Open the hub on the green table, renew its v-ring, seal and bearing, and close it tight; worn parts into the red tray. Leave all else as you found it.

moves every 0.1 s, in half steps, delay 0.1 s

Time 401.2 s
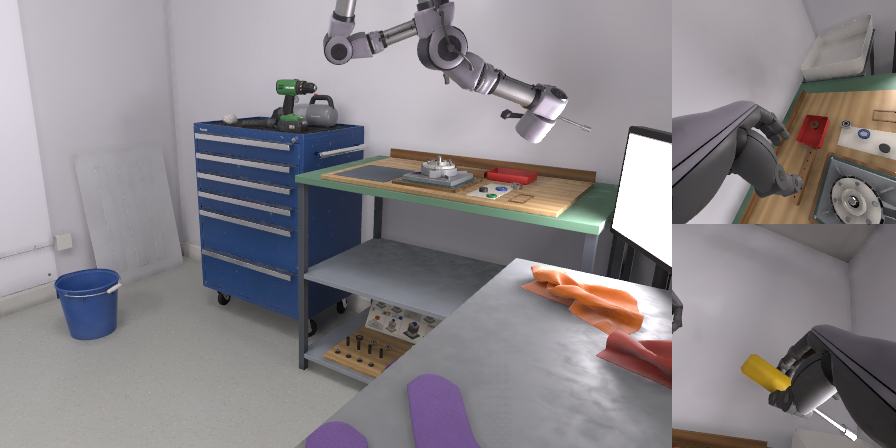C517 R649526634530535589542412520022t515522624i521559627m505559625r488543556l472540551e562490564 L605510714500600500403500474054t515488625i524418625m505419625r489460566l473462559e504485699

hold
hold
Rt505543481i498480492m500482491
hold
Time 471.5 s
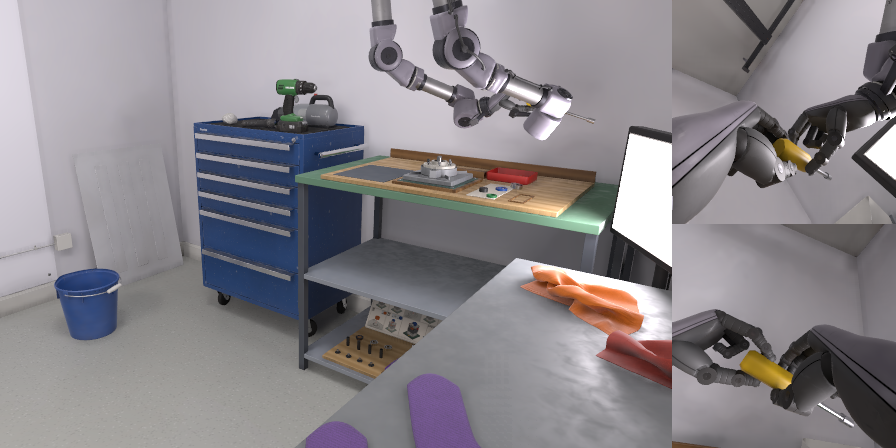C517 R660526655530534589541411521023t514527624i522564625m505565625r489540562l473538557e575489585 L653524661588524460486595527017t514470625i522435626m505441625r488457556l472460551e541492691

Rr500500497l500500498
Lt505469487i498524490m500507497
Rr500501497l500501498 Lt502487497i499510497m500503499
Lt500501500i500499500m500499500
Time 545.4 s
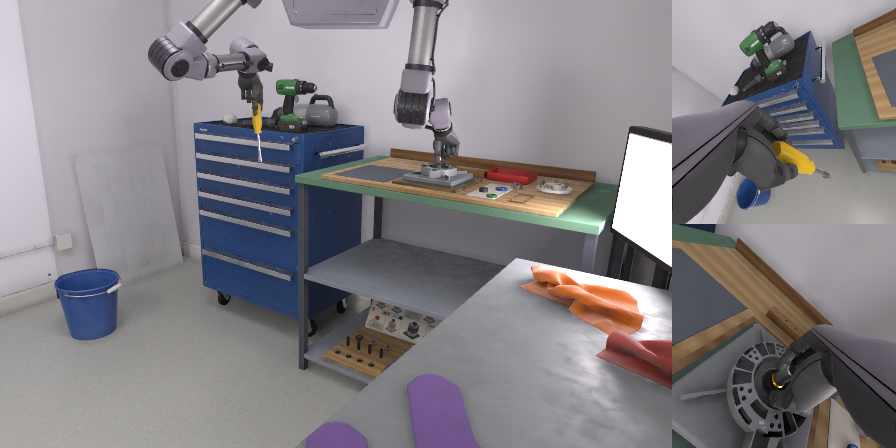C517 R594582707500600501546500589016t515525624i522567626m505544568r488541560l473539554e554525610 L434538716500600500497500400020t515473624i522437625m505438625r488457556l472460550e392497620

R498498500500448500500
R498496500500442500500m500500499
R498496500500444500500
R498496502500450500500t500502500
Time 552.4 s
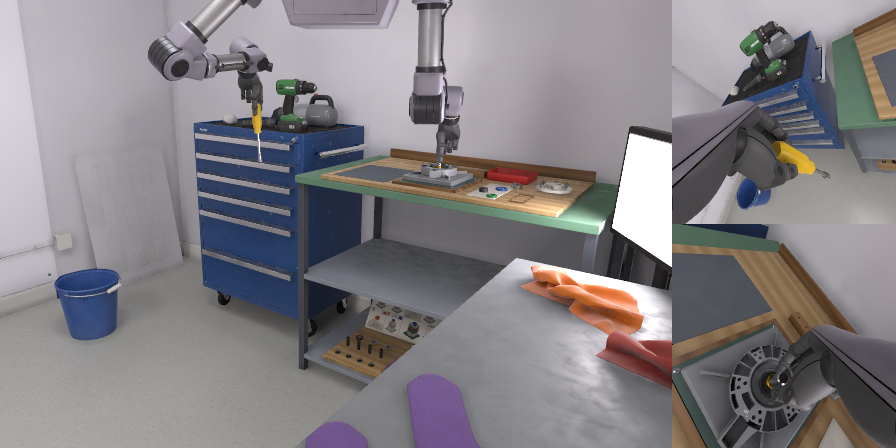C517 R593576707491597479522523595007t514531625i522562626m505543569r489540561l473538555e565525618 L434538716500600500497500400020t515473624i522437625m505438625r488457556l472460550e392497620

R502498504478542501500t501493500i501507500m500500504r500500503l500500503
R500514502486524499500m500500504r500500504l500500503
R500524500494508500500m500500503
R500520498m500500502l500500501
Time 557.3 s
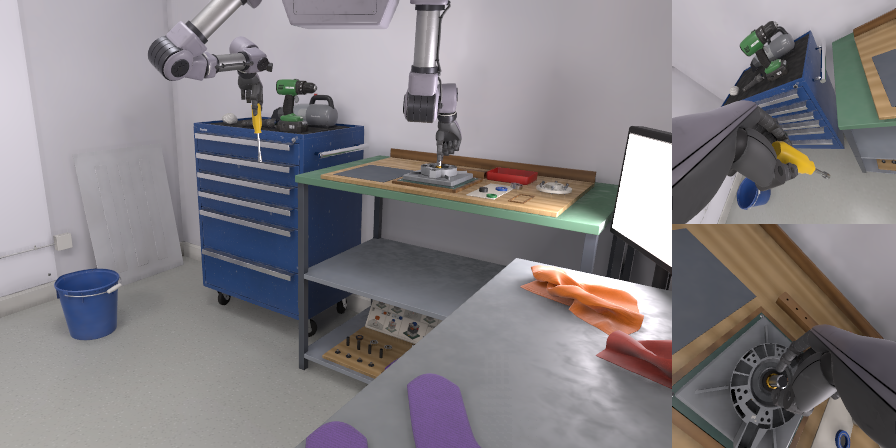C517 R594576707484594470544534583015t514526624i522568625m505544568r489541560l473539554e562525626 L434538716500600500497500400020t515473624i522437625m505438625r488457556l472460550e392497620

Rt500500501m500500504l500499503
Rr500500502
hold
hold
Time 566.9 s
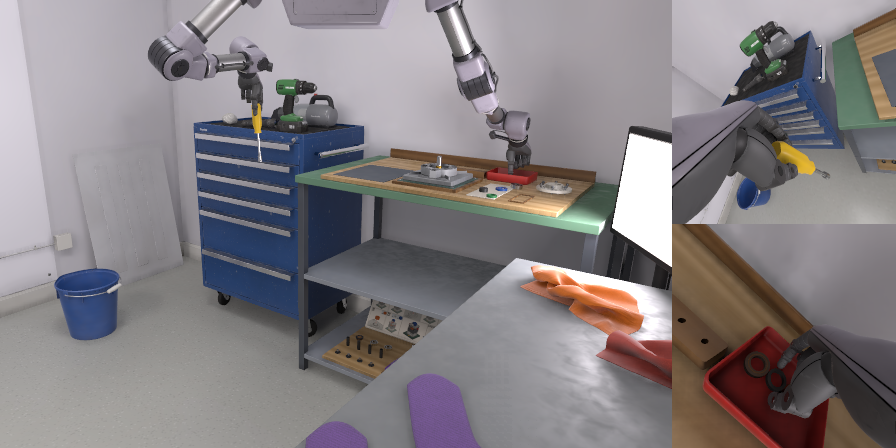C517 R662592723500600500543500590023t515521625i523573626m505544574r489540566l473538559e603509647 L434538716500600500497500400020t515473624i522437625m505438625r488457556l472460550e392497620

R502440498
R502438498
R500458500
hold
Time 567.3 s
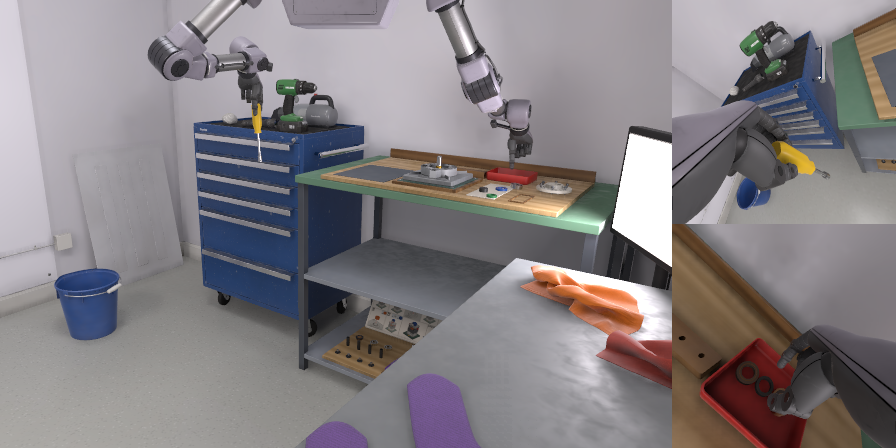C517 R662581723500600500544500590024t515520625i523573626m505544574r489540566l473538559e605511638 L434538716500600500497500400020t515473624i522437625m505438625r488457556l472460550e392497620

hold
hold
hold
Rt500498500i500503501
Rt500490501i501512502
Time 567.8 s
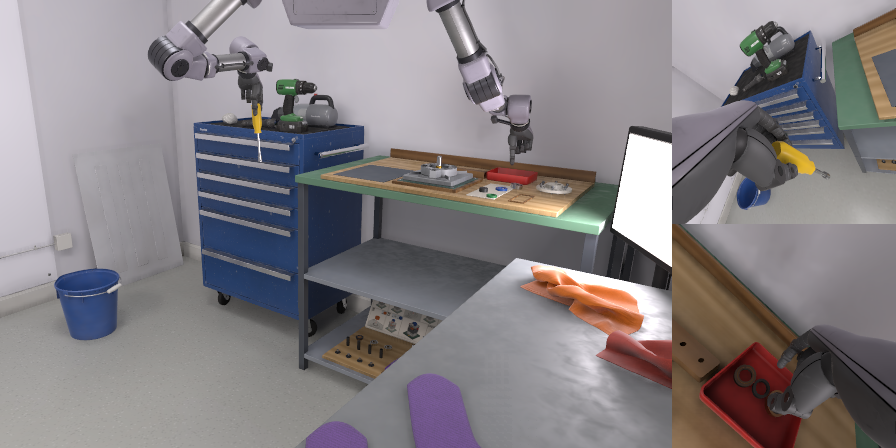C517 R662579723500600500544500590024t515519625i523573626m505544574r489540566l473538559e606511637 L434538716500600500497500400020t515473624i522437625m505438625r488457556l472460550e392497620

Rt500482501i502523501
Rt500475499i502525498
Rt501481498i502515498
Ri501508498
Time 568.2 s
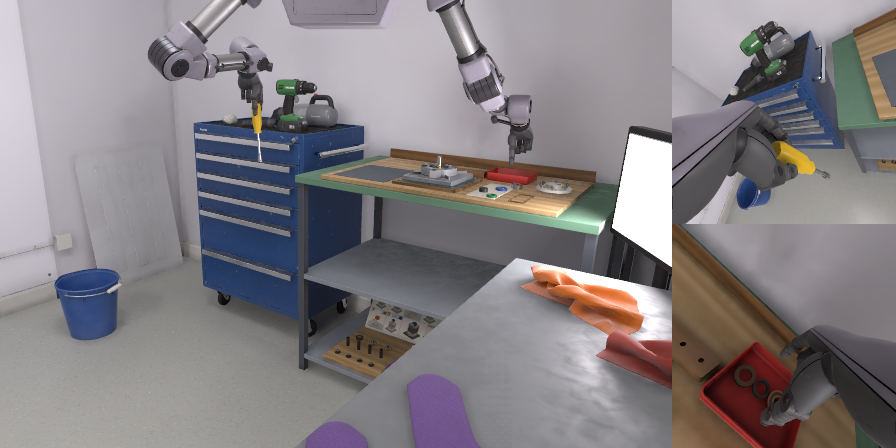C517 R662579723500600500544500590059t515497625i525599626m505544574r489540566l473538559e606511637 L434538716500600500497500400020t515473624i522437625m505438625r488457556l472460550e392497620

Rt500493498i500504499
hold
hold
hold
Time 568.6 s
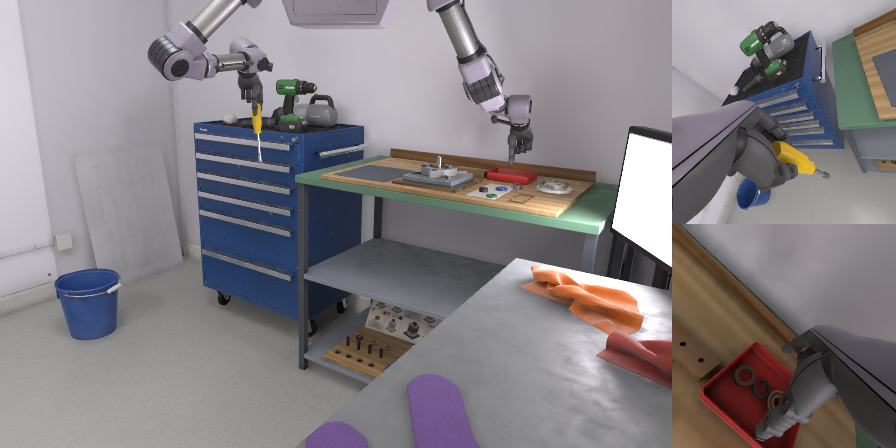C517 R662579723500600500544500590071t515488623i526604625m505544574r489540566l473538559e606511637 L434538716500600500497500400020t515473624i522437625m505438625r488457556l472460550e392497620

R487482475t500508502i500497501
R475468448t500512502i500494501
R462480424t500513501i499491501
R455494413t500512497i499490500
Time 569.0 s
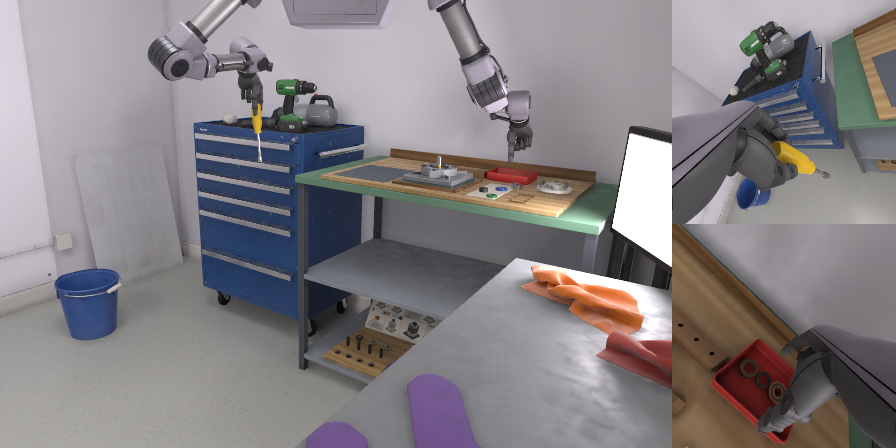C517 R659574716500600500544500590059t515497625i525599626m505544574r489540566l473538560e607512628 L434538716500600500497500400020t515473624i522437625m505438625r488457556l472460550e392497620

R451504407t500510492i499490498
R451504405t500510487i499490493
R453504407t500509487i499491489
R451504405t500509492i500491487
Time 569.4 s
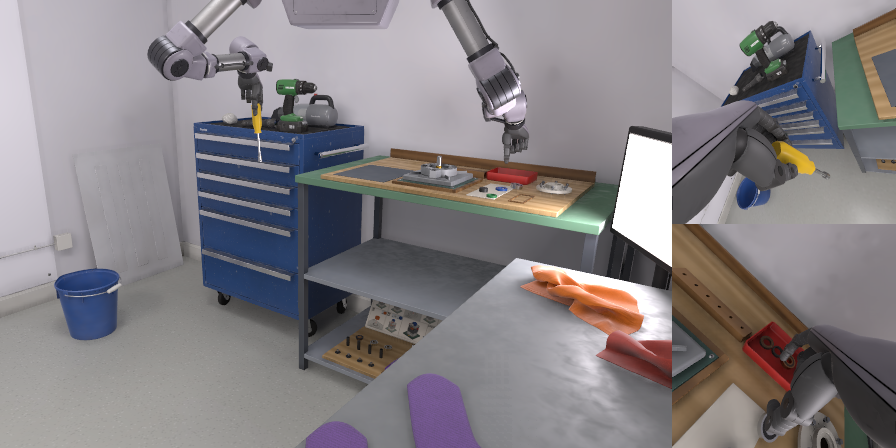C517 R648575697501600500544500590037t516512614i524584621m505544574r489540566l473538560e607511604 L434538716500600500497500400020t515473624i522437625m505438625r488457556l472460550e392497620

R451504405t500504497i500491491
R453504407t500503499i500496495
R453504407i500497499
R451504405i500498500
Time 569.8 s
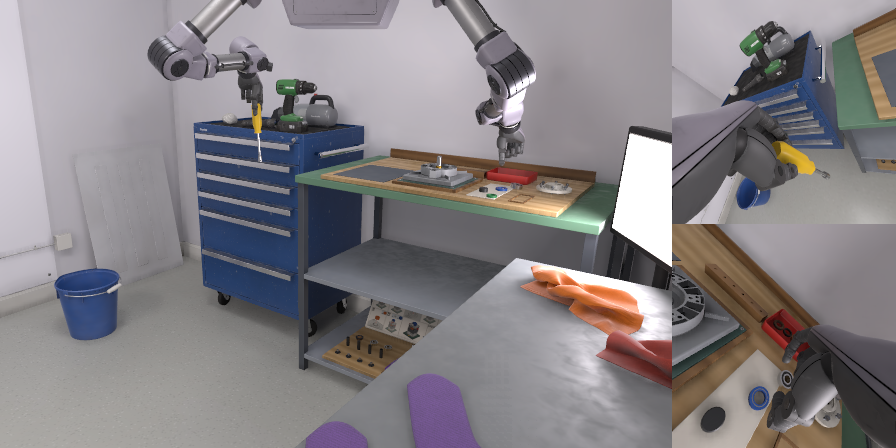C517 R638575677500600500544500590026t516518609i523575610m505544574r489540566l473538560e608503582 L434538716500600500497500400020t515473624i522437625m505438625r488457556l472460550e392497620

R453504409t500501500
R453506411
R462526426
R473544446
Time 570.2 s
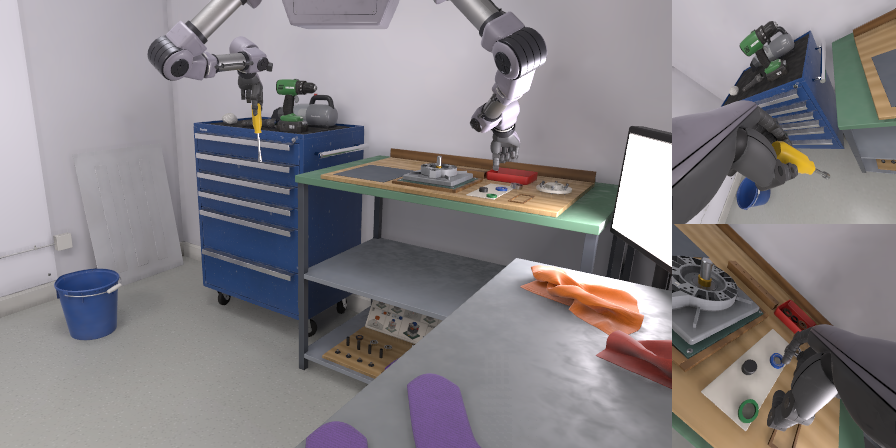C517 R628576657500600500543500590024t516519609i523573610m505544574r489540566l473538560e607492565 L434538716500600500497500400020t515473624i522437625m505438625r488457556l472460550e392497620

R484542471
R495528490
R502514502
hold
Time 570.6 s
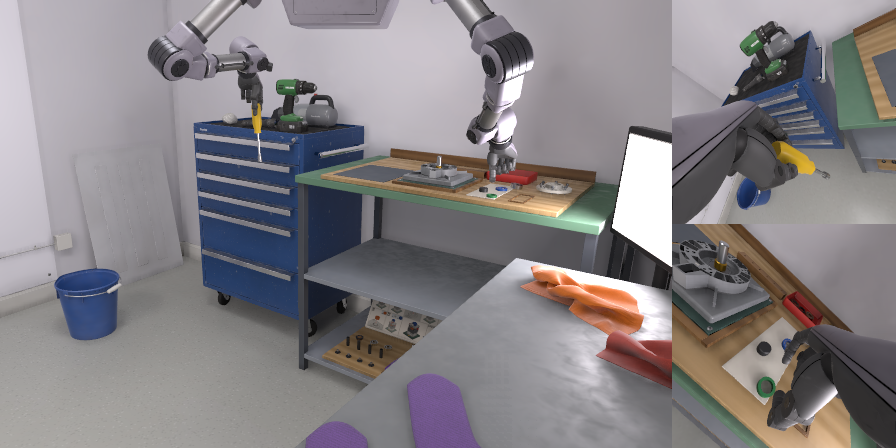C517 R626584652500600500544500590024t516519609i523573610m505544574r489540566l473538560e599494562 L434538716500600500497500400020t515473624i522437625m505438625r488457556l472460550e392497620

hold
R500498500
hold
hold
hold
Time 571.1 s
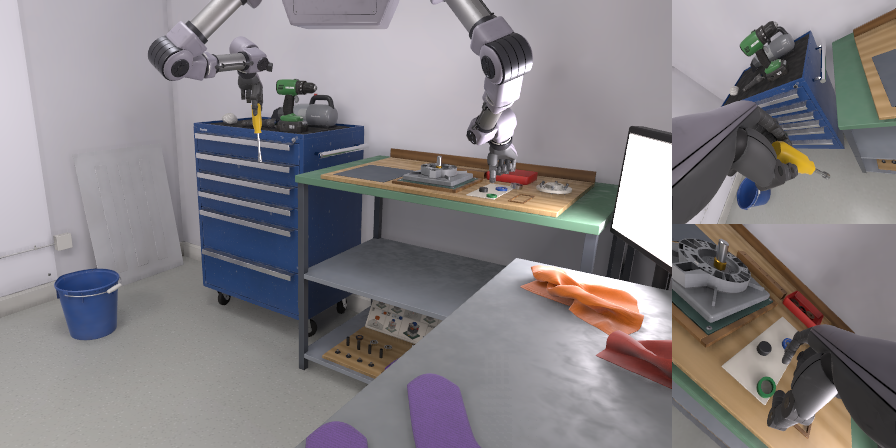C517 R626584652500600500544500590024t516519609i523573610m505544574r489540566l473538560e598495562 L434538716500600500497500400020t515473624i522437625m505438625r488457556l472460550e392497620

R500516500
R502532500
R500540500
R502538500
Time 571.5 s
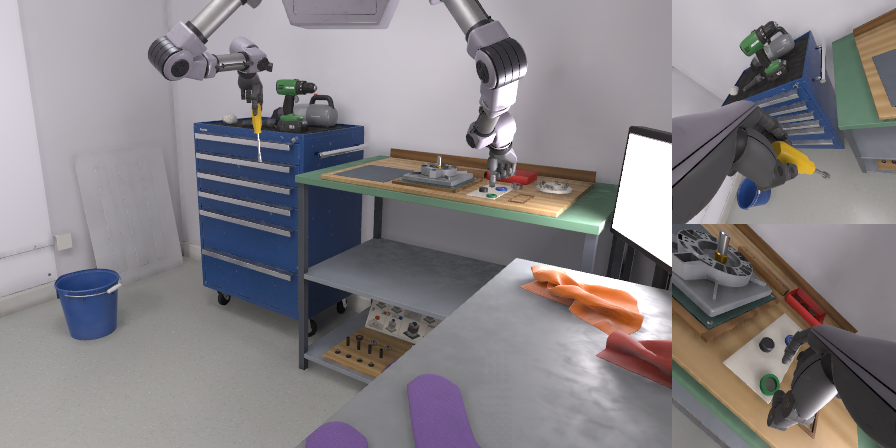C517 R626589652500600500543500590024t516519609i523573610m505544574r489540566l473538560e596498563 L434538716500600500497500400020t515473624i522437625m505438625r488457556l472460550e392497620

R500532498
R500526500
R500522500
R500516500
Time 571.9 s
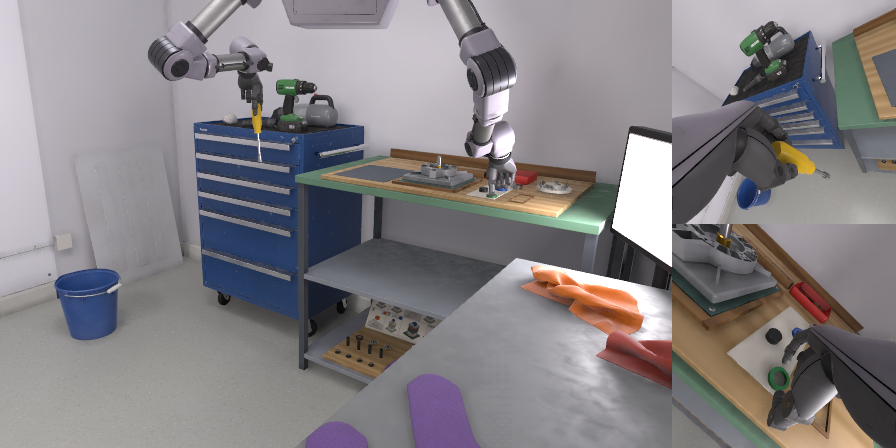C517 R626595652500600500544500590024t516519609i523573610m505544574r489540566l473538560e592502567 L434538716500600500497500400020t515473624i522437625m505438625r488457556l472460550e392497620

R500508500
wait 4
Ri500501500
hold
hold
Rt500503500i500497501
Rt500505500i500496500
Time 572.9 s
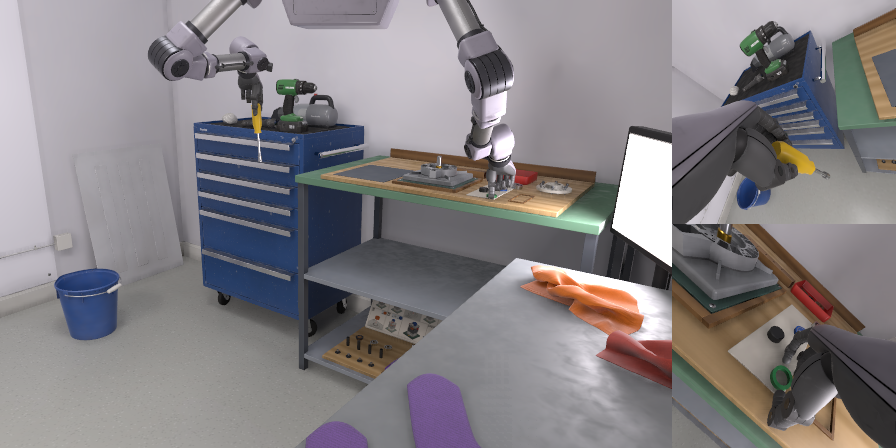C517 R626597652500600500543500590024t516520608i523573609m505544574r489540566l473538560e591504568 L434538716500600500497500400020t515473624i522437625m505438625r488457556l472460550e392497620

Ri500495500
Rt500501500i500499500
Rt500502499i500497499m500500498r500500498l500500498
Rt500504499i500496499m500500497r500500497
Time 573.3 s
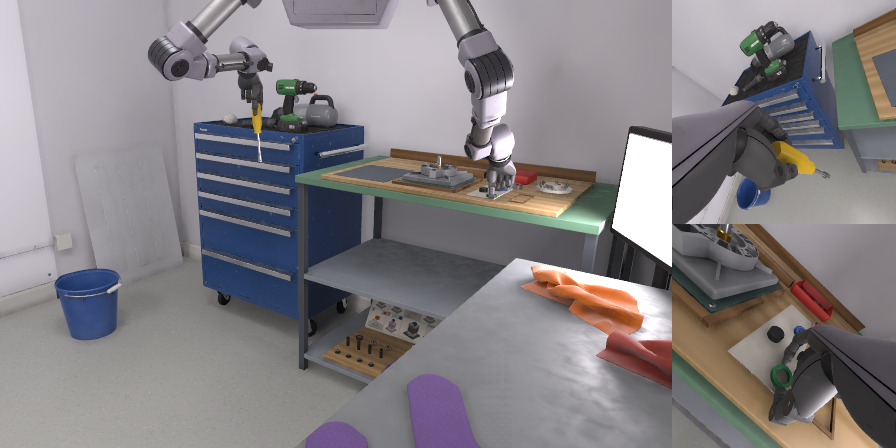C517 R626597652500600500543500590017t516524608i523569609m505544574r489540566l473538560e591504568 L434538716500600500497500400020t515473624i522437625m505438625r488457556l472460550e392497620

Rt500505499i500495499m500500497r500500497l500500497
Rm500500497r500500497
Rt501504499i500496499m500500497r500500497l500500498
Rt500503500m500500497r500500497l500500498
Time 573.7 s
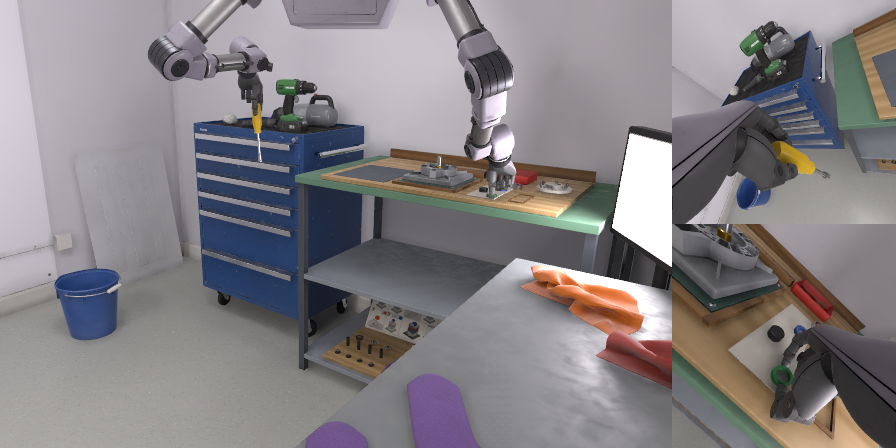C517 R626597652500600500544500590012t516527607i523566608m505544571r489540563l473538556e591504568 L434538716500600500497500400020t515473624i522437625m505438625r488457556l472460550e392497620

Rt500500501i500500501m500500497r500500497l500500498
R500496500t499497501i500502501r500501499l500501499
R500490500m500500501r500501502l500501501
R500484500t500499500i500500501m500500504r500500504l500500502
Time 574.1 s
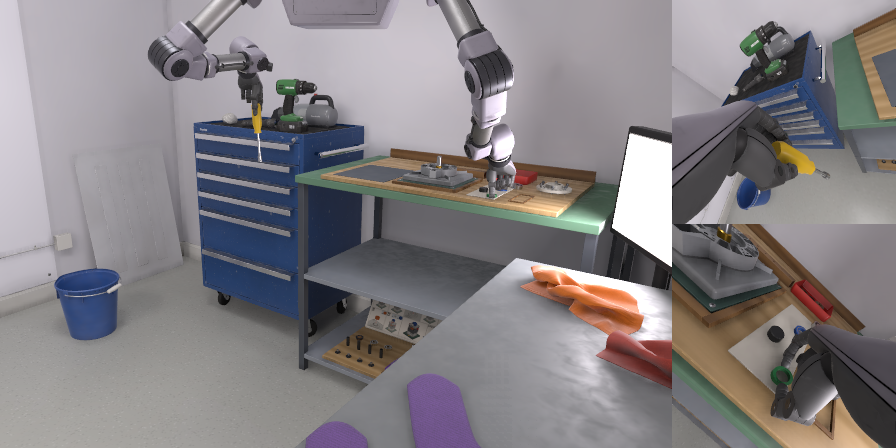C517 R626596652500600500544500590012t516527608i523565609m505544567r489541559l473538554e591504567 L434538716500600500497500400020t515473624i522437625m505438625r488457556l472460550e392497620

R500484500t500499500i500501500m500500505r500499504l500499503
R500476500
R500462500t500501500i500499500m500500502r500500502l500500502
R500464500t501500500i500501500
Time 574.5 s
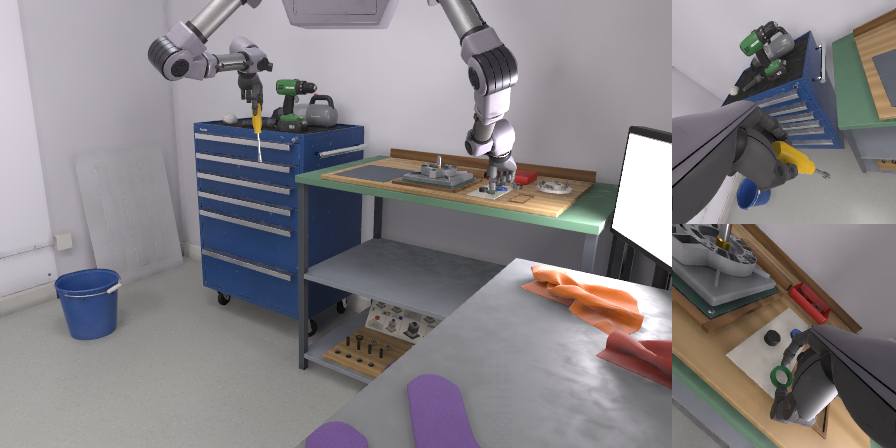C517 R626592652500600500544500590015t515525608i523567609m505544572r489540563l473538557e593501566 L434538716500600500497500400020t515473624i522437625m505438625r488457556l472460550e392497620

R500480500t500502500i500498500
hold
hold
Ri500499500
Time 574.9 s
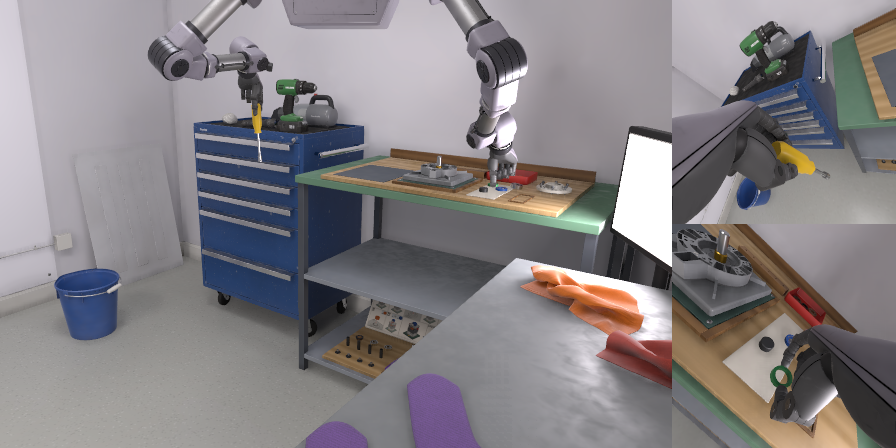C517 R626588652500600500544500590014t515526609i523566610m505544572r489540565l473538558e596497563 L434538716500600500497500400020t515473624i522437625m505438625r488457556l472460550e392497620

R502476500
R502432500
R498402506
R489400519
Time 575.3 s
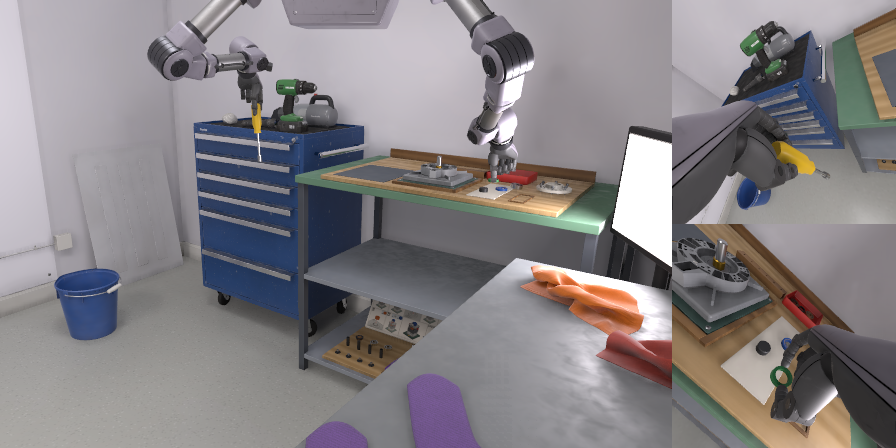C517 R626581652500600500544500590013t515527609i523566610m505544572r489540565l473538558e601492561 L434538716500600500497500400020t515473624i522437625m505438625r488457556l472460550e392497620

R473428545
R458468570500502500500
R445496587
R436504598
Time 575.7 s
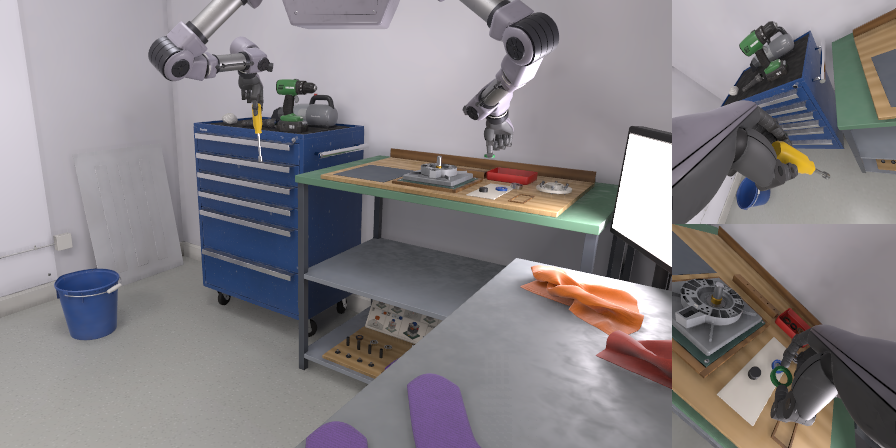C517 R622566660500600500544500590013t515527609i523566610m505544572r489540565l473538558e607488562 L434539716500600500497500400020t515473624i522437625m505438625r488457556l472460550e392497620

R440502599500500500500
R442502597
R442502595500502500500
R442504595
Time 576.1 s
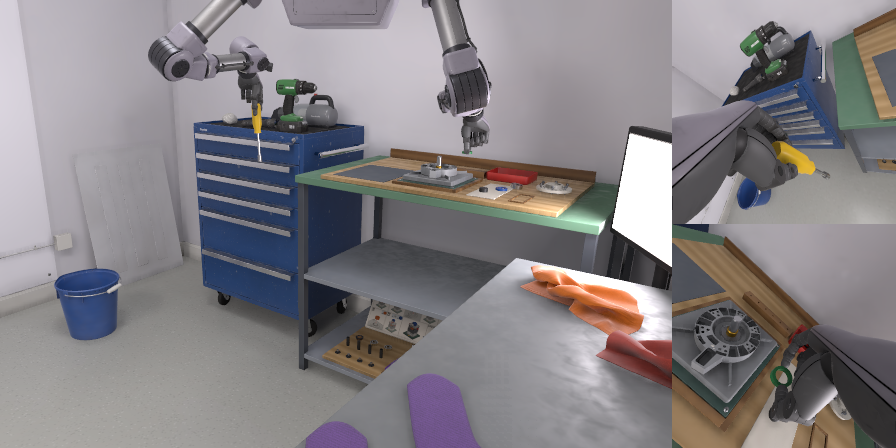C517 R609567681500600500545500589013t515527609i523566610m505544572r489540565l473538558e578515580 L434538716500600500497500400020t515473624i522437625m505438625r488457556l472460550e392497620

R442504595
R444504595500502500500
R458508574
R476514539
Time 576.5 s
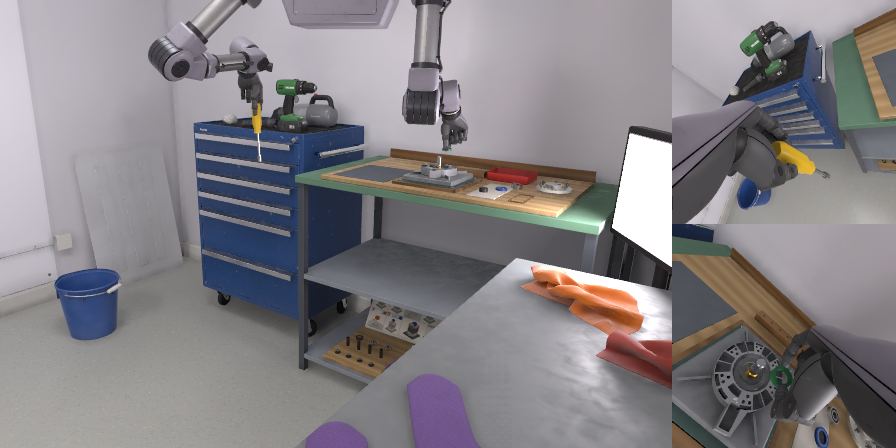C517 R597568701500600500546500589013t515527609i523566610m505544572r489540565l473538558e557524604 L434538716500600500497500400020t515473624i522437625m505438625r488457556l472460550e392497620

R493516510
hold
hold
hold
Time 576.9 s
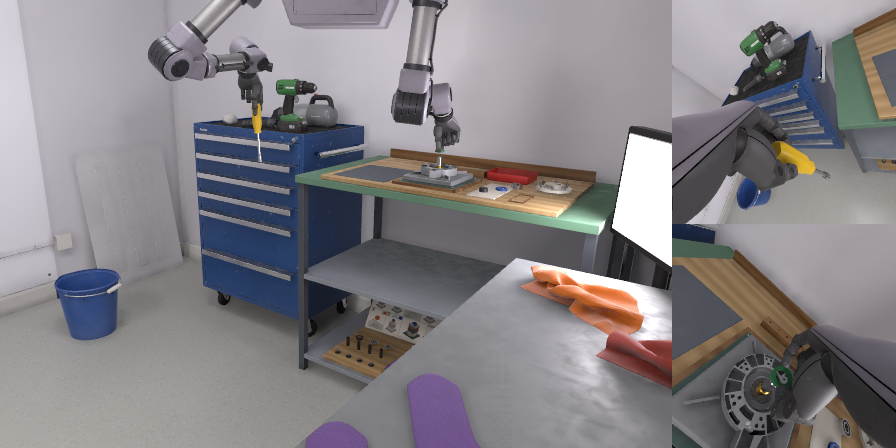C517 R594570706500600500546500589013t515527609i523566610m505544572r489540565l473538558e553525610 L434538716500600500497500400020t515473624i522437625m505438625r488457556l472460550e392497620

hold
hold
R500510500494500502500
R502518500490500505500
R502514502
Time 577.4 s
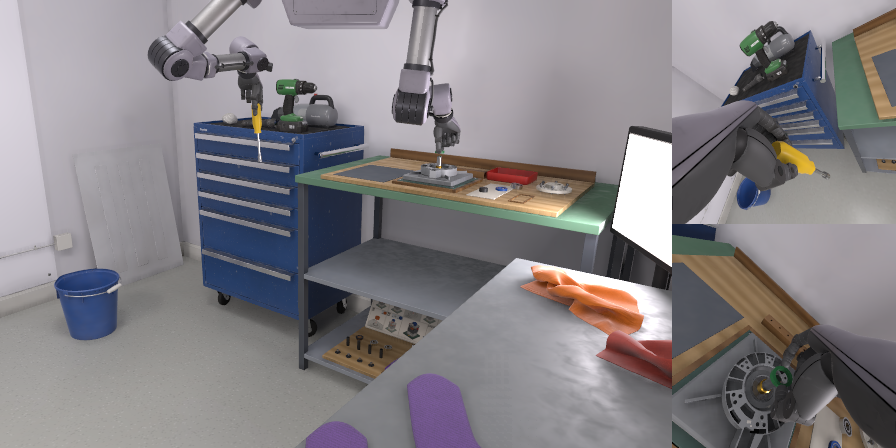C517 R593572706499600497546503589013t515527609i523566610m505544572r489540565l473538558e553525610 L434538716500600500497500400020t515473624i522437625m505438625r488457556l472460550e392497620

R502510500
R498510500498500500500
R500510500 Lt507462483
R500508502
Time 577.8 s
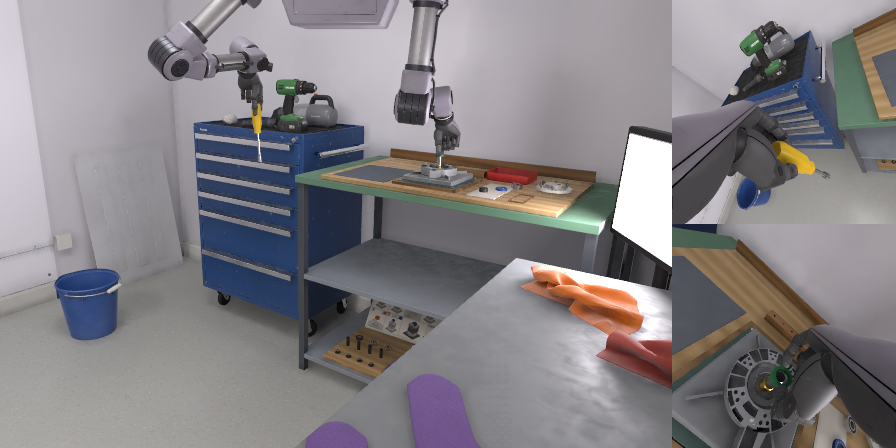C517 R594574706497600495546506589013t515527609i523566610m505544572r489540565l473538558e554525612 L434538716500600500497500400020t515473624i522437625m505438625r488457556l472460550e392497620

R500510500
R500516500502500500500
R500520500504500498500t501501500
R500524498504500498500
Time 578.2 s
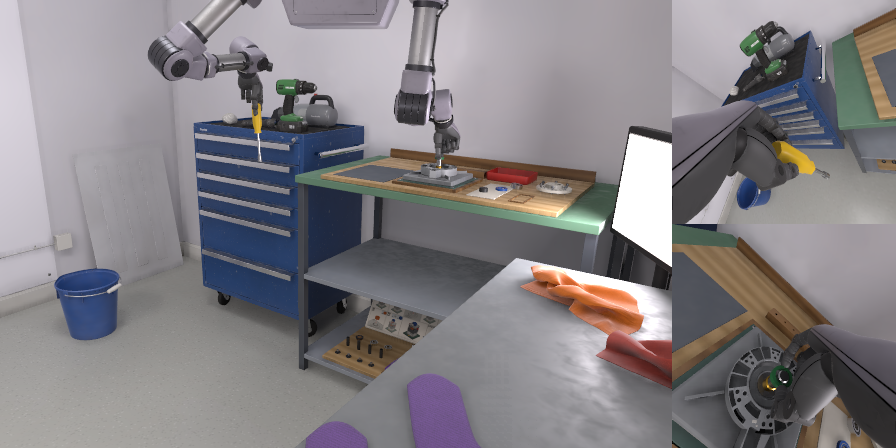C517 R594577706497600495546505589014t515526609i523566610m505544572r489540565l473538558e555525612 L434538716500600500497500400020t516473624i522437625m505438625r488457556l472460550e392497620

R498524498504500498500
R500518498
R498512498502500498500
R498508500502500498500 Lt504462483
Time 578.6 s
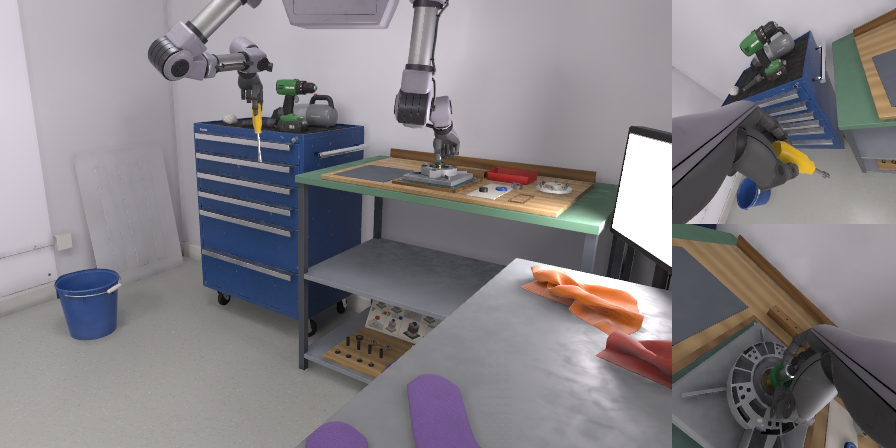C517 R594581706499600498546503589014t516526609i523567610m505544572r489540565l473538558e554525610 L434538716500600500497500400020t516473624i522437625m505438625r488457556l472460550e392497620

R498506498502500498500
R498508498502500498500
R498508498504500498500
hold
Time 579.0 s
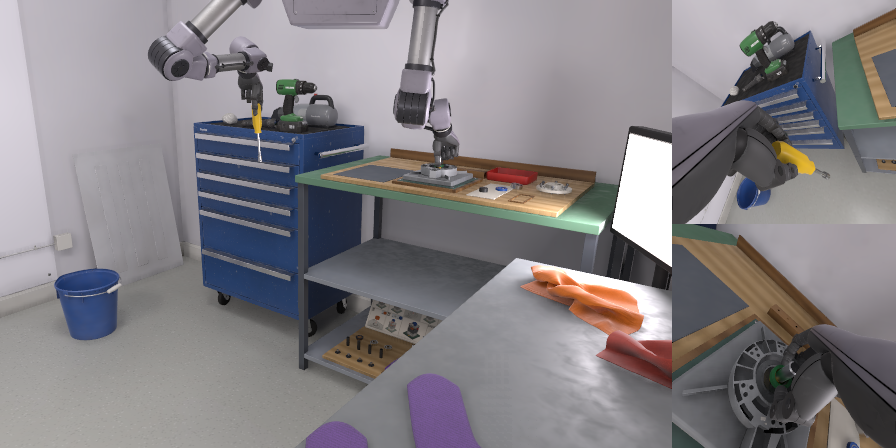C517 R594583706500600500546500589015t516526609i523567610m505544572r489540565l473538558e554525610 L434538716500600500497500400020t515472624i522437625m505438625r488457556l472460550e392497620

hold
R498502500
hold
Rt500501499
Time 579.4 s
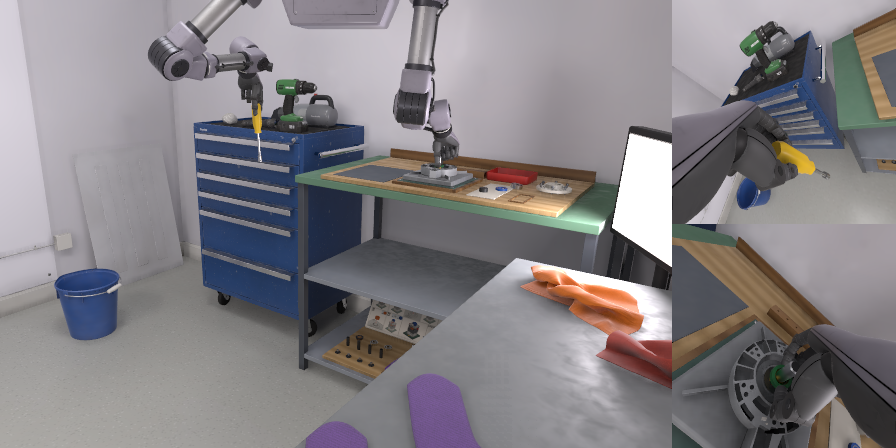C517 R594583706500600501546499589015t516526609i523567610m505544572r489540565l473538558e554525609 L434538716500600500497500400020t515472624i522437625m505438625r488457556l472460550e392497620

Rt500501500i500499500
Rt500499500i500501500
hold
Rt500499500i500501500
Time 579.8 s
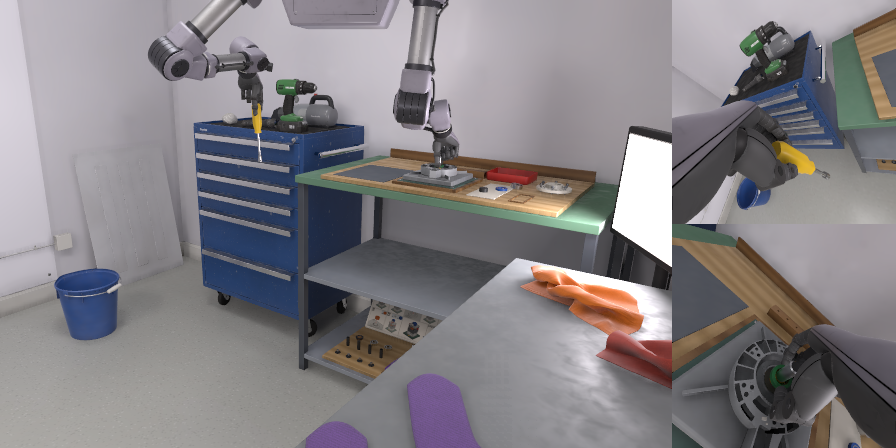C517 R594583706500600501546499589016t515525609i523568610m505544572r489540565l473538558e554525609 L434538716500600500497500400020t515472624i522437625m505438625r488457556l472460550e392497620

Rt500499500i500501500
Rt500497500i500503500
Rt500495500i500506500
Ri500504500m500500501r500500501l500500501
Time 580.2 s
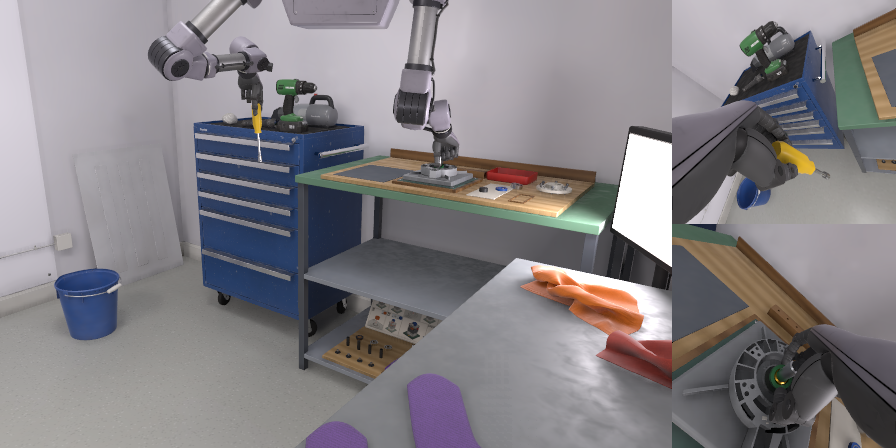C517 R593583706500600500546499589019t515523609i523570610m505544572r489540565l473538558e554525609 L434538716500600500497500400020t515472624i522437625m505438625r488457556l472460550e392497620

Rm500500502
Rt500499499
Rm500500502
Rm500500502
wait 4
R498500502
hold
Rm500500499
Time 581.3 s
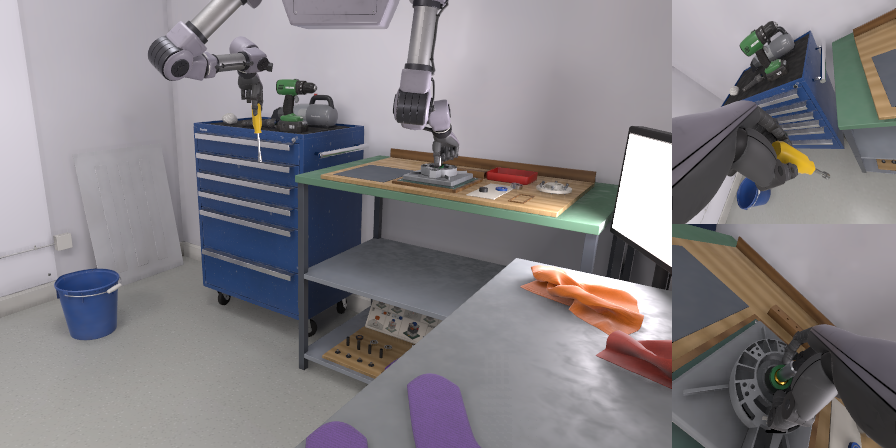C517 R593583706500600501546499589024t515519608i523574610m505543575r489540566l473538559e554525609 L434538716500600500497500400020t515472624i522437625m505438625r488457556l472460550e392497620

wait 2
R498478500
R498456500
R498446502
R500452500498500500500
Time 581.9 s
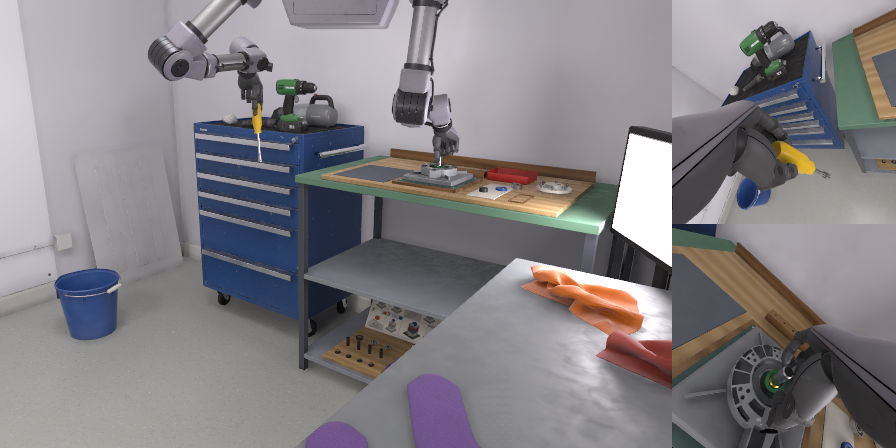C517 R593577706500600501546499589024t515519608i523574610m505543574r489540566l473538559e553524609 L434538716500600500497500400020t515472624i522437625m505438625r488457556l472460550e392497620

R500470500
R500490500
R500498500
hold
